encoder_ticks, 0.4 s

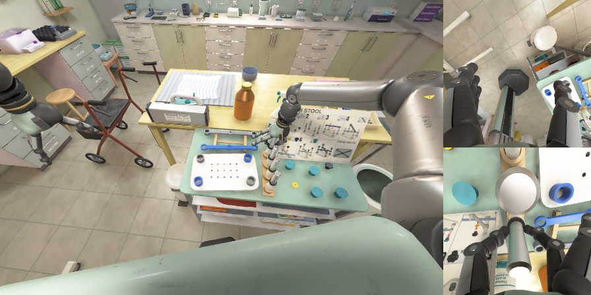R joints 95 45 -124 81 -58 10 52, 576 -356 122, 1 5 -100, 26 96 5, 23, tips 0 -23 145, 23 102 129, 0 18 147, -23 102 129. L joints 136 55 -137 96 -81 24 -107, 517 428 365, -1 0 -100, 65 -76 -1, 126, tips 0 76 145, 23 -74 147, 0 -74 147, -23 -74 147. Torso joints 845. Base. Camera 129 -12 763, 59 -10 -80, -16 -99 0
3128,2564,640,2966,1386,2157,2638,23,0,-23,145,23,102,129,0,18,147,-23,102,129,3599,2672,484,3137,1129,2317,829,126,0,76,145,23,-74,147,0,-74,147,-23,-74,147,845,0,0,2048

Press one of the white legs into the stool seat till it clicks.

3139,2569,643,2974,1376,2159,2639,3,0,1,135,23,97,134,0,-15,128,-23,97,134,3599,2672,484,3137,1129,2317,829,126,0,76,145,23,-74,147,0,-74,147,-23,-74,147,845,0,0,2048
